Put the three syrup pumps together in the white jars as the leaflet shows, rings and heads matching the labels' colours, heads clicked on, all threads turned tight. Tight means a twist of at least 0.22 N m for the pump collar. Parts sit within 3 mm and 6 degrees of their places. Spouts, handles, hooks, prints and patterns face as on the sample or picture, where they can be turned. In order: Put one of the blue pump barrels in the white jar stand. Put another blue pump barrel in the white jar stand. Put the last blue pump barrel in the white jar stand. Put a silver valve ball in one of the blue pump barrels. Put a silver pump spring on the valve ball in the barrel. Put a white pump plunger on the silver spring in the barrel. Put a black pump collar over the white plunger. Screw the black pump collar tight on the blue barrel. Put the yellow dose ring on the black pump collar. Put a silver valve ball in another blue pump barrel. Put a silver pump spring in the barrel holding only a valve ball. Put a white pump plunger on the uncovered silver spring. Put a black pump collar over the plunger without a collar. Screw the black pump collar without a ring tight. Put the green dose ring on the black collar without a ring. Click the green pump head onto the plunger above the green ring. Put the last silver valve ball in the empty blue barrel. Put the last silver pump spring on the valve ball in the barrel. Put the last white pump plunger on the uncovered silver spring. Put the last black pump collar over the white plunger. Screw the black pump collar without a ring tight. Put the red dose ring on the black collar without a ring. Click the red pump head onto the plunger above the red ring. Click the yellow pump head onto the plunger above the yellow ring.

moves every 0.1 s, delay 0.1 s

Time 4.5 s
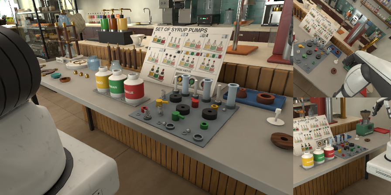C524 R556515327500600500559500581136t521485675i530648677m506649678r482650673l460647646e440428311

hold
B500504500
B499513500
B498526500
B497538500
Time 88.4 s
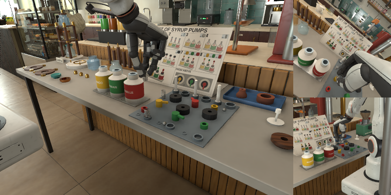C524 R492547415500600500565500576009t522551676i534579678m509582678r486558580l469559573e396428350

R481488521501509501500
R482489521501508501500i499496499r499502499
R482490521500508501500
R482492521500508500500
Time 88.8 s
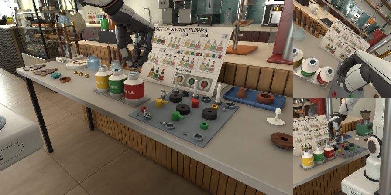C524 R483542424500600500575500567009t522551676i534579678m509582678r486561579l469560572e388428347

R482492521501508500500
R481493521501508501500
R480494523500509501500
R479494526500510500500
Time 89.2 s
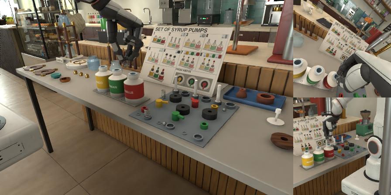C524 R475539433500600500582500557008t522551676i534579678m509582678r485561579l469560572e385428345

R476494528500510500500
R472495532500511500500
R468497537500511500500
R466501541500510500500t499508498
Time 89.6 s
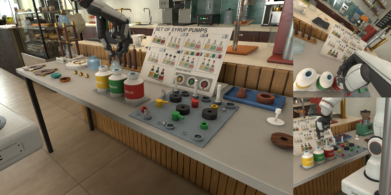C524 R463536446501600500591499542008t522551676i534579678m509582678r485561579l469560572e386428346

R467505540500509501500
R469511537501506501500
R473515531501503501500
R482517520
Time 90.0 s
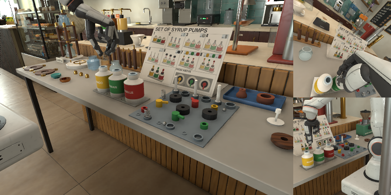C524 R448540463501600500595499531009t521551676i534579678m509582678r485561579l469560572e390429358

R491515509
R497508502
R500501499
hold
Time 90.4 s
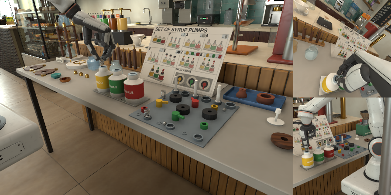C524 R444545467501600500595499531009t521551676i534579678m509582678r485561579l469560572e391430364

hold
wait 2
R501500498
hold
R500499498
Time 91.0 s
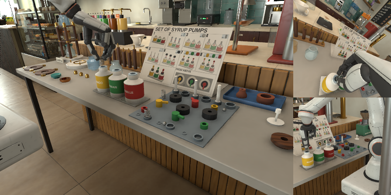C524 R444545467500600500595500531009t521551676i534579678m509582678r485561579l469560572e391430364

hold
hold
hold
R502501498502501504500
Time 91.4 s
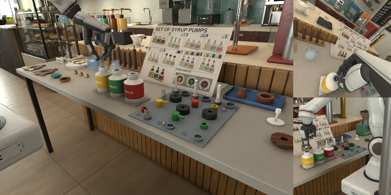C524 R444545466500600500595500531009t521551676i534579678m509582678r485561579l469560572e391430364

R504502497505501509500
R505503497507500512500
R505503497508500514500
R505502498506501510500
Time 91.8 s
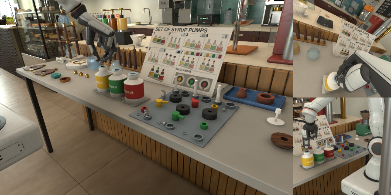C524 R445546466486599507594511531009t521551676i534579678m509582678r485561579l469560572e392430362

R504501498503501504500
R502502498501500501500
R502502498
R503502498
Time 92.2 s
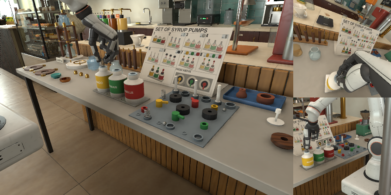C524 R446547466479597511594517531009t521551676i534579678m509582678r485561579l469560572e393429361

R503501498
R500501499499500497500
R497501500498500493500
R494502501497500490500
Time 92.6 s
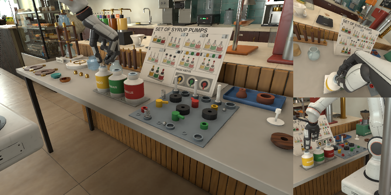C524 R447548466482598510594514531009t521551676i534579678m509583678r485561579l469560572e393430362

R494502501496500490500
R494502501496500490500
R494502502496500490500
R496502501498500493500
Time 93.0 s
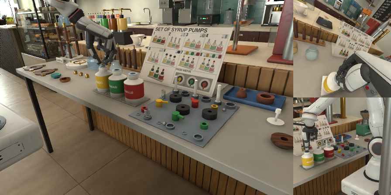C524 R445549466496600506595502531009t521551676i534579678m509583678r485561579l469560572e392430364

R499502500499500497500
R500503499
R500503499
R500502499
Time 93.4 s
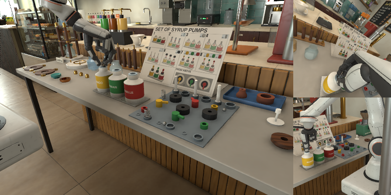C524 R444551467502600503595497531009t521551676i534579678m509583678r485561579l469560572e391430366

hold
hold
Rt500508498
Rt500504499i499498499m500498499
Rt500499500i500501500m500501500
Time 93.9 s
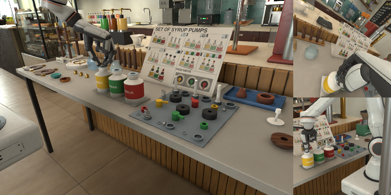C524 R444551467502600503595497531009t521551676i534579678m509583678r485561579l469560572e392430366

hold
Rt500498500i500502500m500502500
Rt500498500i500502500m500502500
Rt500497500i500503500m500503500
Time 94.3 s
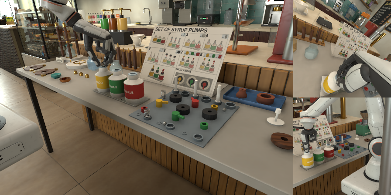C524 R444551467502600503595497531012t521549676i534581678m509584678r485561579l469560572e392430366

Rt500498500i500504500m500502500r500499502l500499502
R500499499t500501500m500499500l500500504
R501495498t500501500i500503500m500499500r500497508l500498505
R502489498t501500500m501500500r500498505l502497508
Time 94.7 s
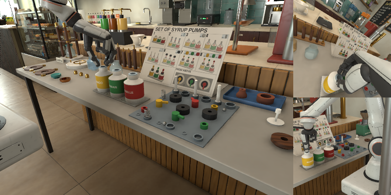C524 R444551467502600503595497531018t521546676i534584678m509587678r485560581l468559573e392430366

R510486494t500499500m500501500r501496506
R522488488r501498505l501500502
R535492482l500500503
R544495478r500500503
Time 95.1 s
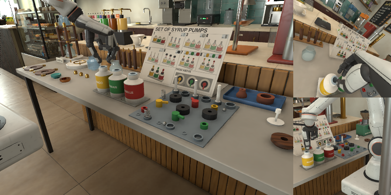C524 R449547464502600503595497531019t521546676i534587678m509586678r486556589l470556582e392430363

R547497476r499501502
R549499475500500499500r499501502l501499501
R548500476
R548501476499500499500
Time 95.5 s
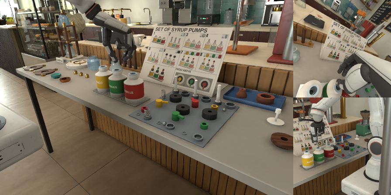C524 R470546456501600503595498531019t521546676i534587678m509587678r486557593l469556584e395430361

R547501476
R548502476
R548502476499501499500
R549503476
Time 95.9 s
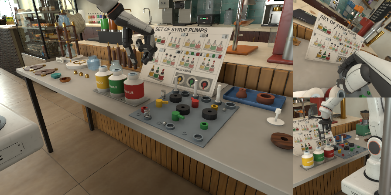C524 R491547446501600503595498532019t521546676i534587678m509587678r486557593l470555585e401431363

R549503476
R548503476500500500500
R547504476499500500500
R547505477
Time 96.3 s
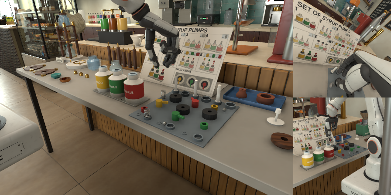C524 R510548438500600502595499531019t521546676i534587678m509587678r486557593l470555585e411434365

R548505476
R548505476
R547507476500501499500
R547508477499501499500
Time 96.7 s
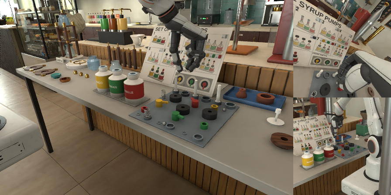C524 R531550429499600501595500531019t521546676i534587678m509587678r486557593l470555585e424439367

R545509478
R543511479
R534512483
R522511489
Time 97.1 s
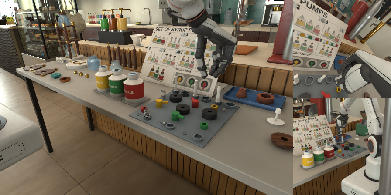C524 R552554420499600500595501531019t521546676i534587678m509587678r486557593l470555585e438448367

R510508494
R502503498
hold
hold
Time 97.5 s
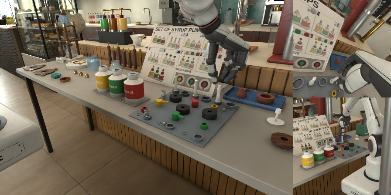C524 R561559415500600500595500531019t521546676i534587678m509587678r486557593l470555585e443452367

hold
hold
R499499501
R498499502
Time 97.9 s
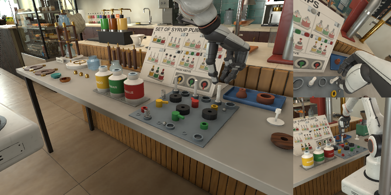C524 R561559416500600500595500531019t521546676i534587678m509587678r486557593l470555585e443452367

R497499501
hold
hold
hold
R500506500
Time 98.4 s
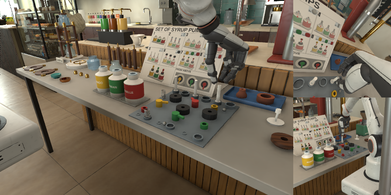C524 R561559416500600500595500531019t521546676i534587678m509587678r486557593l470555585e443452367

R500513500
R500519500
R500520500
R499519499
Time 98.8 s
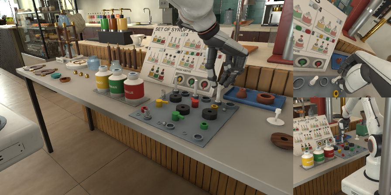C524 R561564416500600500595500531019t521546676i534587678m509587678r486557593l470555585e445454368

R499514499
R499506500
hold
R499499500
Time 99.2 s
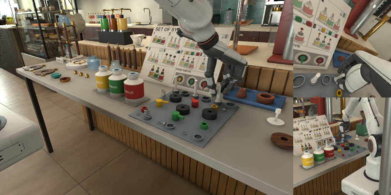C524 R561571416500600500595500531019t521546676i534587678m509587678r486557593l470555585e447456369

Rt500502500i500497500m500497500
Rt500504500i500495500m500495500
Ri500495500m500495500
Rt500504500i500495500m500495500
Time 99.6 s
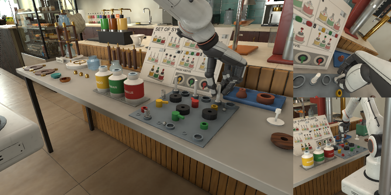C524 R561571416500600500595500531012t521549676i534583678m509583678r486557593l470555585e447456369

Rt500503500i500495500m500495500
Rt500503500i500494500m500495500
Rt500504500i500494500m500495500
Rt499500500i500499500m500499500
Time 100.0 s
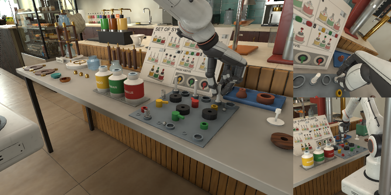C524 R561571416500600500595500531003t521552677i534577678m509577678r486557593l470555585e447456369

Rt500504499i499499499m500499499r500500499l500500499
Rt501507497i499498498m500497497r500500496l501500496
R498498500t501507498m500497498
R498491500t501507498i499496499m500496498r500500496l501501496
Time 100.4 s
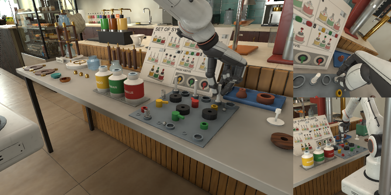C524 R561571416500600500595500531001t522554676i534576678m509577677r486557591l470555582e447456369

R498483500r500500496l501501496
R495475501r500501496
R491470503r500501496l500501497
R479467509r500501496l500501497
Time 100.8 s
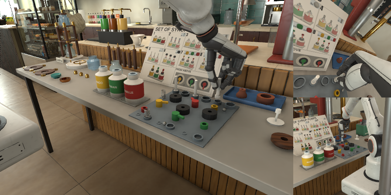C524 R560563417500600500595500531001t522554676i534576678m509577677r486557586l470557578e444453368

R468467515t500505499r500501496l500501497
R460469519t500506499l500501497
R455473520500500501500r499502498
R454479521500501501500t500507498l500501498
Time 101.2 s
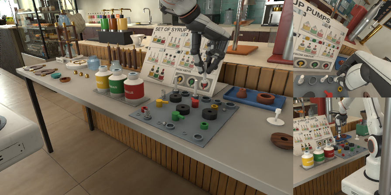C524 R548551422501600500595499531001t522554676i534575678m509576677r486558582l469558574e432444367

R453481522r499502499l500501499
R453484522
R452485522r500502499
R451487523500501502500
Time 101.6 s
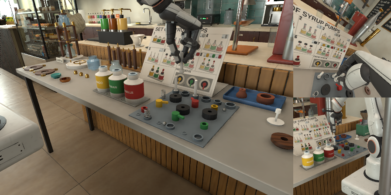C524 R525542432502600500596498530001t521554676i534575678m509577678r486560580l469559572e417436365

R451489523
R452490522500501501500
R451491523
R451492523
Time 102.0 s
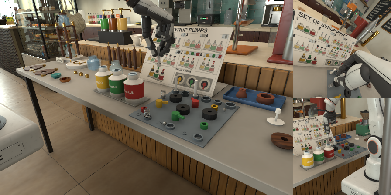C524 R507537440502600500596498528001t521554676i534575678m509577678r486561580l469559572e405431362

R450493523500501502500
R451494523
R451495523
R450497523
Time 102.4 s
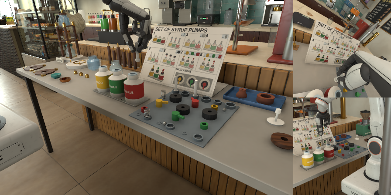C524 R485534449501600501596498527001t521554676i534575678m509577678r486561580l469559572e396429359

R451498523500501501500
R451501523
R451503523
R452507522
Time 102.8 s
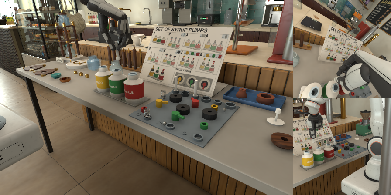C524 R464533458502600501597498525001t521554676i534575678m509577678r486561580l469559572e392429358

R457511520
R471514514
R484514507
R494509502500500502500
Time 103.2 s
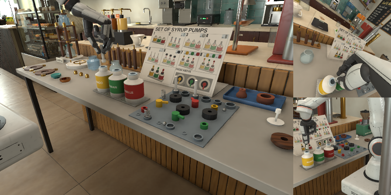C524 R446537466502600500597498526001t521554676i534575678m509577678r486561580l469559572e390429362

hold
hold
hold
R500500499
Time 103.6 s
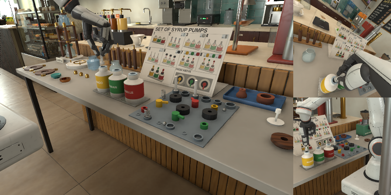C524 R444540467500600500597500525001t521554676i534575678m509577678r486561580l469559572e391430364

hold
R501501499
R501502498501500501500
R501503498502500501500
R501503498502500501500
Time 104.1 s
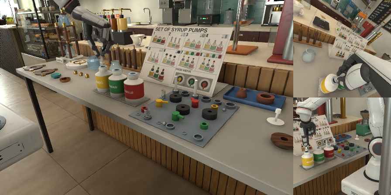C524 R444541467500600500597500526001t521554676i534575678m509577678r486561580l469559572e391430364

R501504498
R501505498
R500505499
R500504499
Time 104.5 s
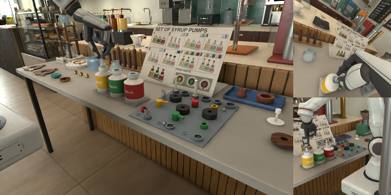C524 R445543467499600502597501526001t521554676i534575678m509577678r486561580l469559572e391430364

R500504499
R500506499
R500507499
R500506499
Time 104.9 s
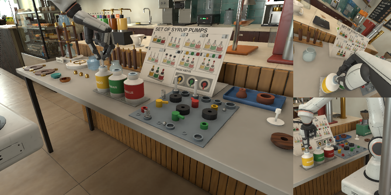C524 R445544467499600502597501526001t521554676i534575678m509577677r486561580l469559572e391430365

R500506499
R500507498
R500507498
R500507499
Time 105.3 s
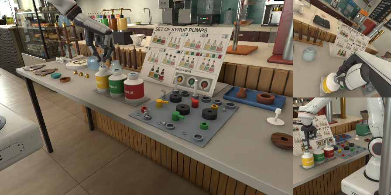C524 R445547467499600502597501526000t521554676i534575678m509576677r486561580l469559572e392430366

R500507499
R499507498
R499507498
R500507499
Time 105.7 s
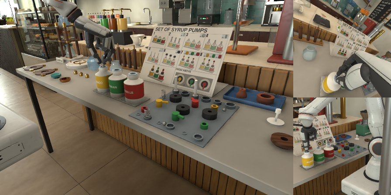C524 R445549467499600502597501526000t521554676i534575678m509576677r486561580l469559572e392431367

hold
hold
hold
R500499499
hold
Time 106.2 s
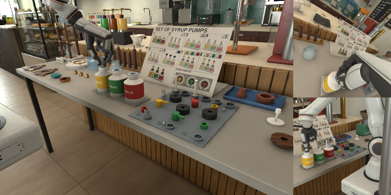C524 R445551467499600502597501526001t521554676i534575678m509577677r486561580l469559572e392431368

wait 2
Rt500504499i500499500m500498500
Rt500501500i500499500m500499500
Rt500499500i500501500m500501500
Rt500499500i500502500
Rt500498500m500502500
